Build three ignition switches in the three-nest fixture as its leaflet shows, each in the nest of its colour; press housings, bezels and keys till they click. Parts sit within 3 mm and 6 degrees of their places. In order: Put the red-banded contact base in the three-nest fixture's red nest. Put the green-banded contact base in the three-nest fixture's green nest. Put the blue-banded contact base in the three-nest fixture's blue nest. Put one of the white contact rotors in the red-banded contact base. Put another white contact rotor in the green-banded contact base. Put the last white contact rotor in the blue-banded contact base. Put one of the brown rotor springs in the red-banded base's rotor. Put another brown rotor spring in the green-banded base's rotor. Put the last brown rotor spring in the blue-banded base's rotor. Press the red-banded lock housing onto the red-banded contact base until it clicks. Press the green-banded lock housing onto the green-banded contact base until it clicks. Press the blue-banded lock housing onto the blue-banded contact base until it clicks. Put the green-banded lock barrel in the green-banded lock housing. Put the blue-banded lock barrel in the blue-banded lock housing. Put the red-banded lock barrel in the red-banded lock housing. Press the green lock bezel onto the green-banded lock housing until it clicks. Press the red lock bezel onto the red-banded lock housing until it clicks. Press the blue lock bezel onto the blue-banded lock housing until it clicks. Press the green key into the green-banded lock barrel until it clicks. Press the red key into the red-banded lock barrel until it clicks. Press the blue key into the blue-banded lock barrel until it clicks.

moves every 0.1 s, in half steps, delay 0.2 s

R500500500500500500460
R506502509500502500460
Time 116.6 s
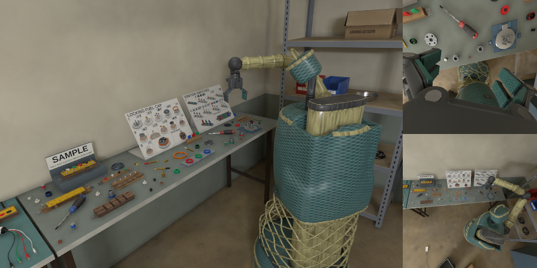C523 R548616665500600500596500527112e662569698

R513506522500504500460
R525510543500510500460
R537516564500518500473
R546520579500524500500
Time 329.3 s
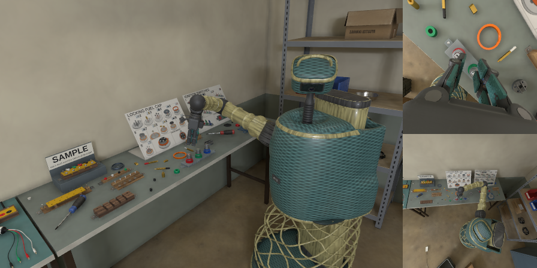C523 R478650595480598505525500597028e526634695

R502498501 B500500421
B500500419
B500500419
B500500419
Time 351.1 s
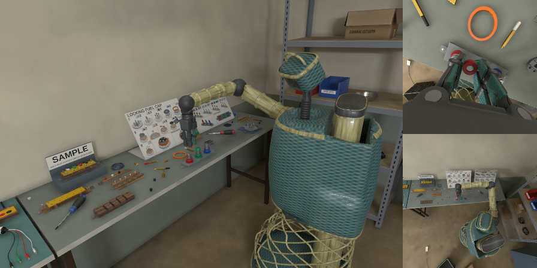C523 R471654589500600501556499583029e551599678

R491520488
R495516496
hold
hold
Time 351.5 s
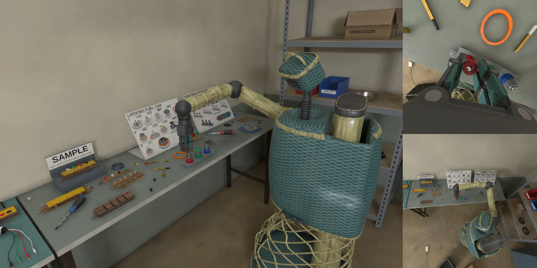C523 R468658586500600500556500583029e548601675

hold
hold
hold
R502502501
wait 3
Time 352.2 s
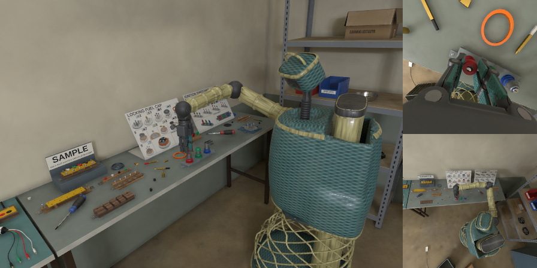C523 R468659586500600500556500583029e548601676

R501500498
R505500496
R509502494
R509502494
R509502494
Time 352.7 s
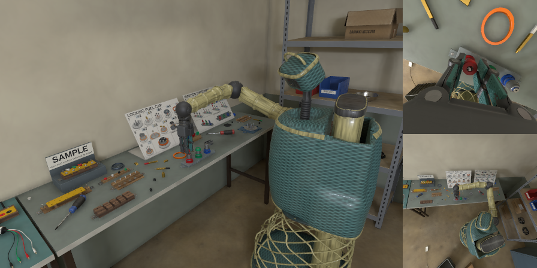C523 R469659585500600500556500583029e548601676

R508504493
R508504493
R506506495
R504508498
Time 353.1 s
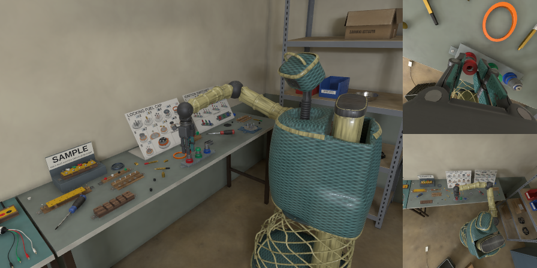C523 R471660584500600500556500583029e548601676

R501510498
R500512500
R500512500
R500510500
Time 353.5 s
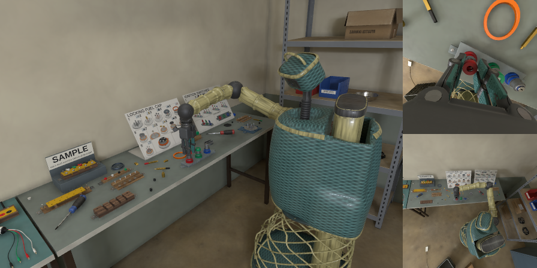C523 R472662584500600500556500583029e548602676

R500514500
R500514500
R500518500
R500522500
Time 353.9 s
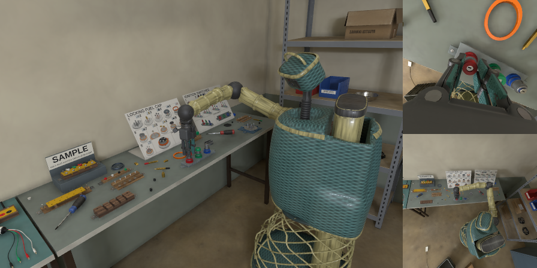C523 R472663584499600500556500583029e548603676

R502526501
R500500500500500500500
R499500502500500497500
R500502500
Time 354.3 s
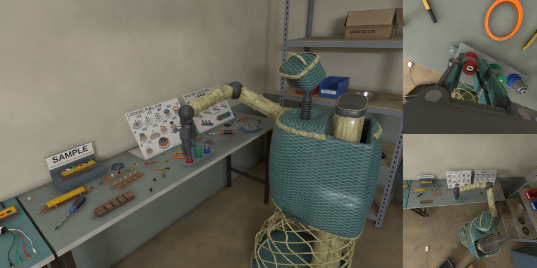C523 R472663584499600500556501583029e548602676

hold
hold
hold
R502502501501506498500
R502502501501510498500
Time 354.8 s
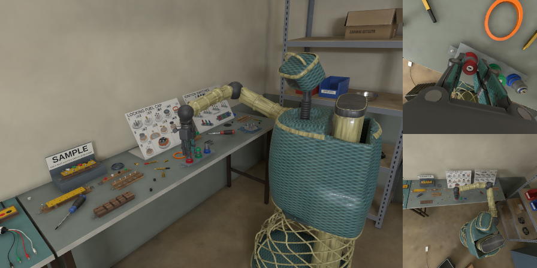C523 R471663584499600500556500583029e548603676

hold
R502502501500502500500
hold
hold
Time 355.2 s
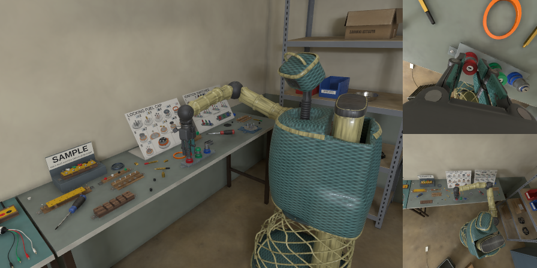C523 R472663584500600500560500580029e548602676

R500500500500500500500
hold
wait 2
R500500500500500500513
hold
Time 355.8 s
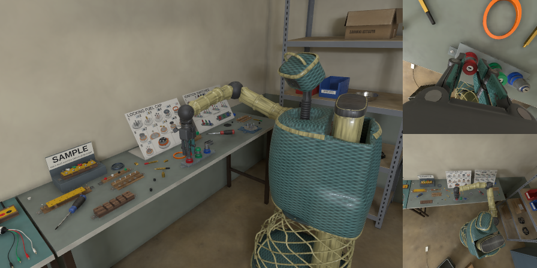C523 R472663584499600499560501580029e548602676

hold
hold
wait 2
R500484500502500497504
R504466505
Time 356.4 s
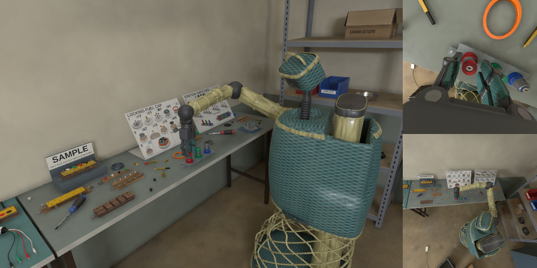C523 R472663584499600499560501580042e548602677

R517456527503504500500e529482514
R533458557502510501500e552488538
R544468579500512500500
R549478588498514499500
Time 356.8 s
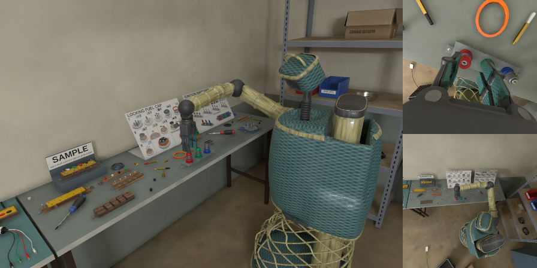C523 R474656588500600501562499578046e551599677

R554490592500516500500
R554494595501516498500
R553496594501516498500
R551500592501518498500
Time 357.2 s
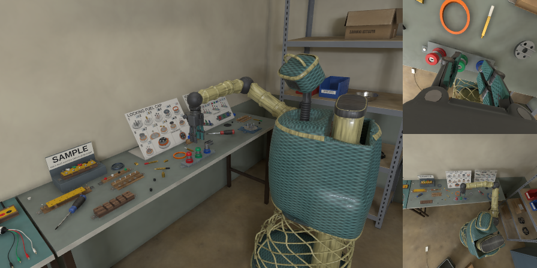C523 R487651611500600501571500570046e572599694

R554500592501520498500e586518551
R554498592501520498500
R553498594501520498500
R551498592500522500500
